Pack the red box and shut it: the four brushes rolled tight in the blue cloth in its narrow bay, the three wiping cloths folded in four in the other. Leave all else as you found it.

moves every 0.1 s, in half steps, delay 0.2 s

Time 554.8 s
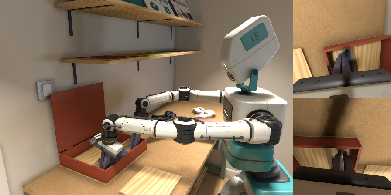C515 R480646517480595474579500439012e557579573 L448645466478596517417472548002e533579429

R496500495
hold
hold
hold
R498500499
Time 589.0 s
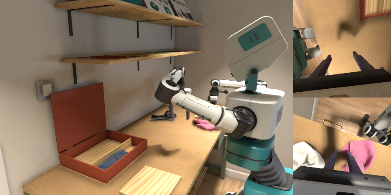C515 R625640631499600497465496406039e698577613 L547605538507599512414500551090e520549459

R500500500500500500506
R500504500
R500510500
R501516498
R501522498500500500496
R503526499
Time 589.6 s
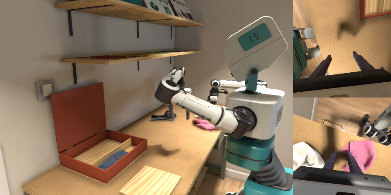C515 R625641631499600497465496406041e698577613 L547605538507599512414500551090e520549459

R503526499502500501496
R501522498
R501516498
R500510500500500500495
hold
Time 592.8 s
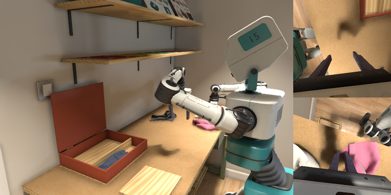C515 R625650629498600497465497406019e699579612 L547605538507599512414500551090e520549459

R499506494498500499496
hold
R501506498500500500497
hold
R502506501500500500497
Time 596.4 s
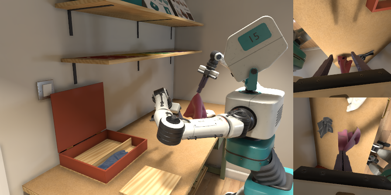C515 R588582603462592507579536450002e677558615 L539609532535571561414500550076e519574418

R465440466504496512500 L494502494513500494497
R463438465504498512500 L494502494514500492500
R463440465504498512500 L493502493513500491500
R465438466503498514500 L493502493511500493500
R465438466503498514500e474464481 L493502493511500493497
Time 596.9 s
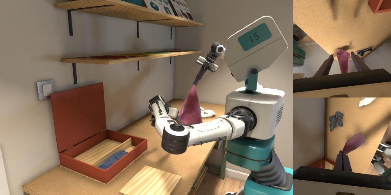C515 R578566593452587509577547457002e668550613 L537610530540560569414500550073e522578411

R464438463503498514500e474460477 L494500494513500491500
R465440466503498514500 L492500495514498492500
R472452473502500511500 L493502496510500495500
R480466480502500508500 L495502497507500497500
R489482491
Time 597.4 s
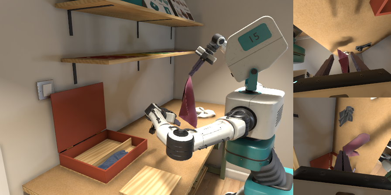C515 R568549584442581511571557459002e660541608 L535610528544549575413500550070e526581406

R497494498 L501500498
hold
hold
hold
hold
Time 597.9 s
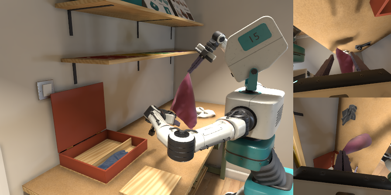C515 R566546582440579511570559460002e658538606 L535610528544547576413500550070e526582404

hold
hold
hold
hold
hold
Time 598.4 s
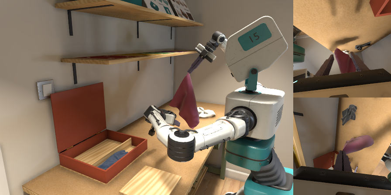C515 R566546582440579511570559460002e658538606 L535610528544547576413500550070e526582404

hold
hold
hold
hold
hold
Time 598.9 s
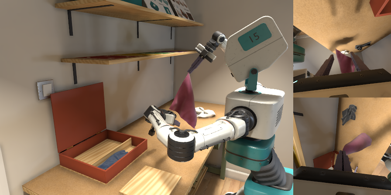C515 R566546582440579511570559460002e658538606 L535610528544547576413500550070e526582404

hold
hold
hold
hold
hold
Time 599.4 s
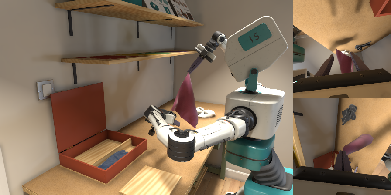C515 R566546582440579511570559460002e658538606 L535610528544547576413500550070e526582404

hold
hold
hold
hold
hold
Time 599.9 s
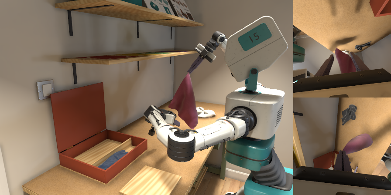C515 R566546582440579511570559460002e658538606 L535610528544547576413500550070e526582404

hold
hold
hold
hold
hold
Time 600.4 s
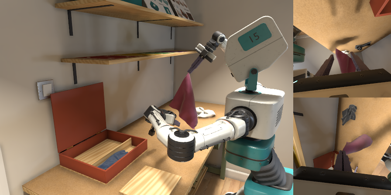C515 R566546582440579511570559460002e658538606 L535610528544547576413500550070e526582404

hold
hold
hold
hold
hold
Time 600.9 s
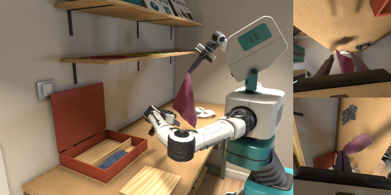C515 R566546582440579511570559460002e658538606 L535610528544547576413500550070e526582404

hold
hold
hold
hold
hold
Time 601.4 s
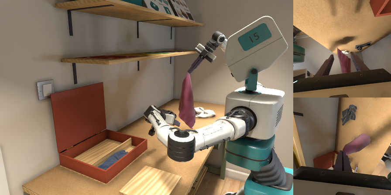C515 R566546582440579511570559460002e658538606 L535610528544547576413500550070e526582404

hold
hold
hold
hold
hold
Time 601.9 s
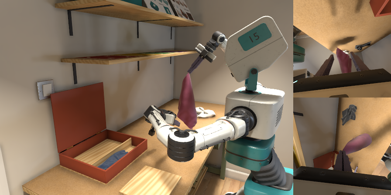C515 R566546582440579511570559460002e658538606 L535610528544547576413500550070e526582404

hold
hold
hold
hold
hold
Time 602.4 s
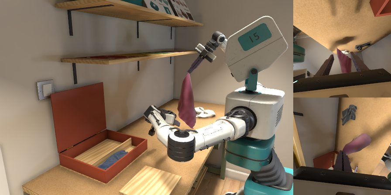C515 R566546582440579511570559460002e658538606 L535610528544547576413500550070e526582404

hold
hold
hold
hold
hold
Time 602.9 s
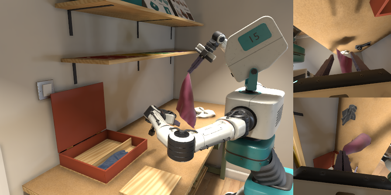C515 R566546582440579511570559460002e658538606 L535610528544547576413500550070e526582404

hold
hold
hold
hold
hold
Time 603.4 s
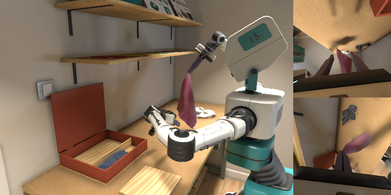C515 R566546582440579511570559460002e658538606 L535610528544547576413500550070e526582404

hold
hold
hold
hold
hold
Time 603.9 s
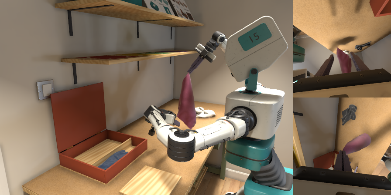C515 R566546582440579511570559460002e658538606 L535610528544547576413500550070e526582404

hold
hold
hold
hold
hold
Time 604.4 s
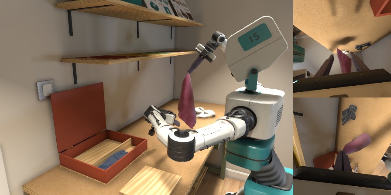C515 R566546582440579511570559460002e658538606 L535610528544547576413500550070e526582404

hold
hold
hold
hold
hold
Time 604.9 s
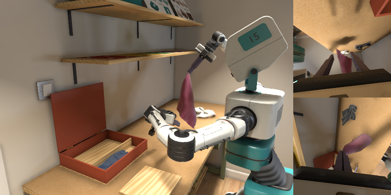C515 R566546582440579511570559460002e658538606 L535610528544547576413500550070e526582404

hold
hold
hold
hold
hold
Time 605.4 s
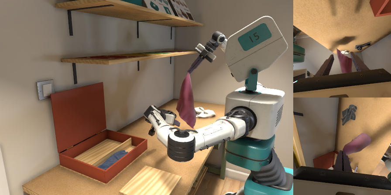C515 R566546582440579511570559460002e658538606 L535610528544547576413500550070e526582404

hold
hold
hold
hold
hold
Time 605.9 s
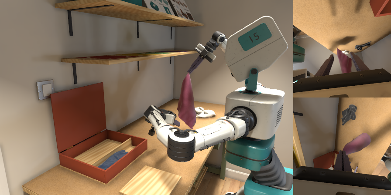C515 R566546582440579511570559460002e658538606 L535610528544547576413500550070e526582404

hold
hold
hold
hold
hold
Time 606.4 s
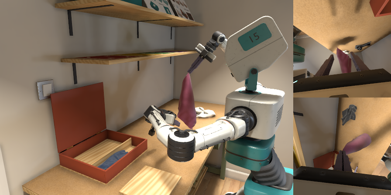C515 R566546582440579511570559460002e658538606 L535610528544547576413500550070e526582404

hold
hold
hold
hold
hold
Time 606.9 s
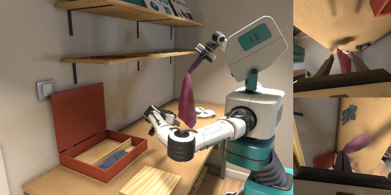C515 R566546582440579511570559460002e658538606 L535610528544547576413500550070e526582404

hold
hold
hold
hold
hold
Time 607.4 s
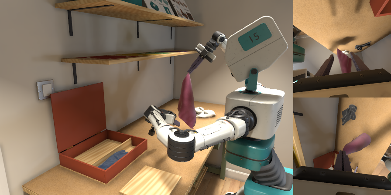C515 R566546582440579511570559460002e658538606 L535610528544547576413500550070e526582404

hold
hold
hold
hold
hold
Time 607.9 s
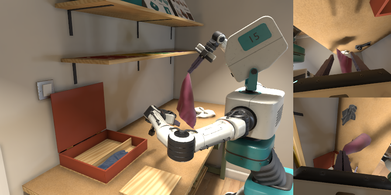C515 R566546582440579511570559460002e658538606 L535610528544547576413500550070e526582404

hold
hold
R500500500500494500500 L501500503
R502500501500488500500 L500500504501502498497
R503502502499482502500 L499502509501504498500
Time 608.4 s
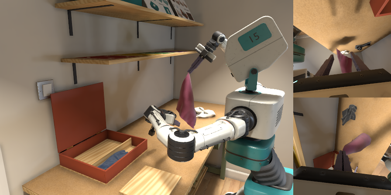C515 R566546582440579511570559460002e658538606 L535610528544547576413500550070e526582404

R503504502499478502500 L500502512501504498500
R503504502499476502500 L500500512500504500500
R504504500499476502500 L499500509502504501500
R503502502501476503500 L498502511503506499500
R502502501499476502500 L500502512501506498497
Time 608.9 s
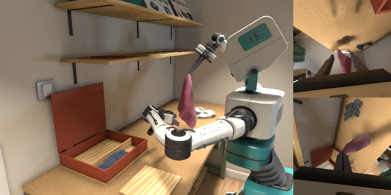C515 R567547582438578499576560474002e659543609 L535611531547546575415501553067e524582407

R502504501499476502500 L500502512
R504504500499476502500 L498502511500504500500
R504504500499476502500e507514507 L498502511503504499500
R503504502499476502500 L500500512503504499497
R503502502499476502500 L501500510500504500500
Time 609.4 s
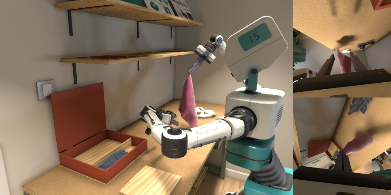C515 R568548583438577484579561491002e660548612 L535611534551545573418501557064e522583412

R503504502499476502500 L501500510500504500500
R504504500501476503500 L498502511501504498500
R503504499501476503500 L498502511501504498500e491496518
R503502502499476502500 L500502512501506498500
R503504502499474502500 L500502512502504501496
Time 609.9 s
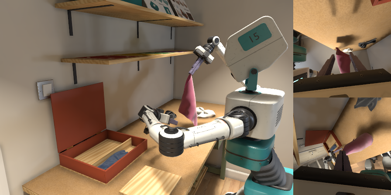C515 R569549583442576470577563509002e659552613 L535612536554544571420501560061e520584416

R502504501499476502500 L500502512502504501500
R503504499499476502500 L498500511501504498496
R504504500499476502500 L498502511501504498500
R504504500499476502500 L500502512501504498497
R503504502499476502500 L501502510501506498500
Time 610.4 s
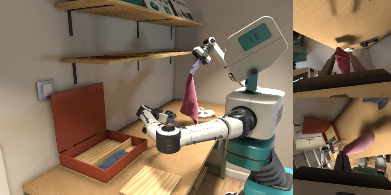C515 R570550584450574456572564526002e655554614 L534612539558543569423501564057e518584420

R503504502502476501500 L498502511
R502504501502476501500e483494494 L498502511502504501500
R503502499499476502500 L500500512502504501500
R504502500499476502500 L501500510501504498500
R503504502499476502500 L498502511501504498496
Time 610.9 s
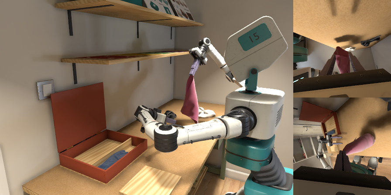C515 R571550584460574446563565542002e650555613 L534612542561542567426500567054e516585425

R503504502499476502500 L498502511500506500500
R503504502499476502500 L500502512500504500500
R503502499501480503500 L501500510503504499500
R503502499502486501500 L498500506
Re498492496
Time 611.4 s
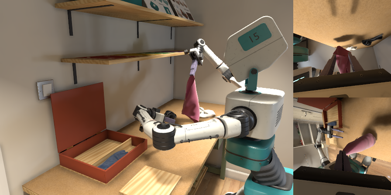C515 R572551584472572437551567554002e643555611 L534613545564541565429500570050e515586430

hold
hold
hold
hold
hold
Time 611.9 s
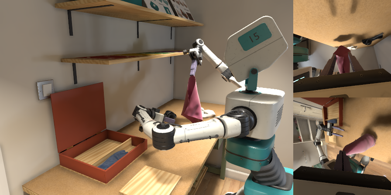C515 R572552584474573436549567557002e642554610 L534613546565540565430500571050e515586431

hold
hold
hold
hold
hold
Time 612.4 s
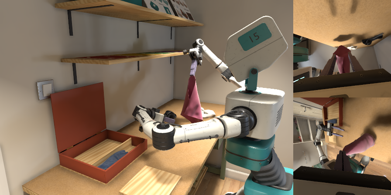C515 R572552584474573436549567556002e642554610 L534613546565540565429500571050e515586431

hold
hold
hold
hold
hold
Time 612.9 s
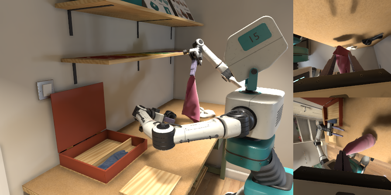C515 R572552584474573436549567556002e642554610 L534613546565540565429500571050e515586431

hold
hold
hold
hold
hold
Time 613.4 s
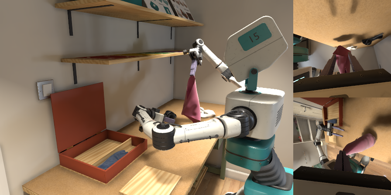C515 R572552584474573436549567556002e642554610 L534613546565540565429500571050e515586431

hold
hold
hold
hold
hold
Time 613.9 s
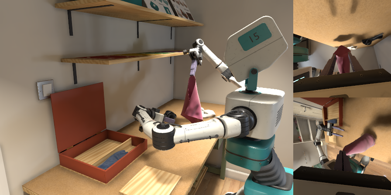C515 R572552584474573436549567556002e642554610 L534613546565540565429500571050e515586431

hold
hold
hold
hold
hold
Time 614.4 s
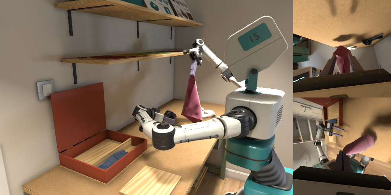C515 R572552584474573436549567556002e642554610 L534613546565540565429500571050e515586431

hold
hold
hold
hold
hold
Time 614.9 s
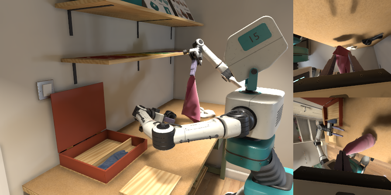C515 R572552584474573436549567556002e642554610 L534613546565540565429500571050e515586431

hold
R500500493500496500500 L503500499500504500500
R501500487500494500500 L505498496500508500497
R502500478500492500500 L506496494500514500500
R504500472500490500500 L509492494500516500500e495508527
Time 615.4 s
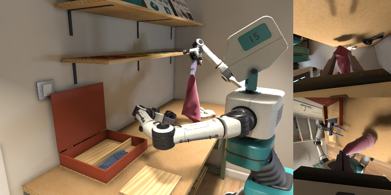C515 R572552583475573436548567557002e641554610 L534613546566540563431500572050e515586432

R503500469498488499500 L509492494500518500500e496516528
R504500467498488499500 L510494492500518500497e496512528
R504500467500488500500 L509496494500518500500
R503500469500488500500 L510494495500518500500
R503500469500488500500 L510494495499518502500
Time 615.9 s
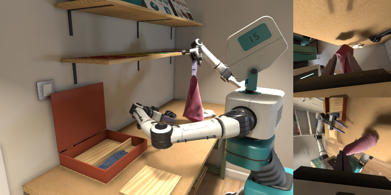C515 R573552575482573434542567561002e639554609 L536611544575540552443500582044e514588438

R503500469499490502500 L509494494499518502496
R503498469499490502500 L510494492500518500500
R505500470500488500500 L510494492500518500500
R503500469500488500500 L509494494500516500500
R503500469500488500500e494496494 L509494494500516500496
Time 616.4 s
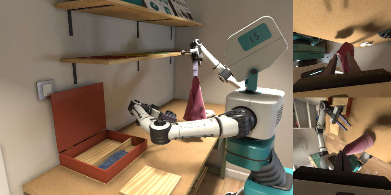C515 R574552567489572432535567565002e636555608 L539609542583541538458500591040e513588446

R505500470498490499500 L509494494500518500500
R506500468500490500500 L509494494500518500500
R503500469500488500500 L510494495500518500500
R503498469500488500500 L509494494500518500500
R502500475500492500500 L508496495499514502500
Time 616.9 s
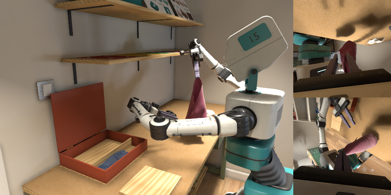C515 R575552558496573431528567569002e633554607 L541608540588541524473500596036e513587455

R502500482500494500500 L507498497499510502497
L504498498
hold
R500500500
L500500500
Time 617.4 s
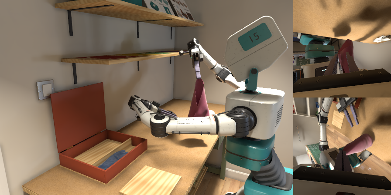C515 R576552553500573431524567571002e630554605 L543607539590541516483500599033e514587461

hold
hold
hold
hold
hold
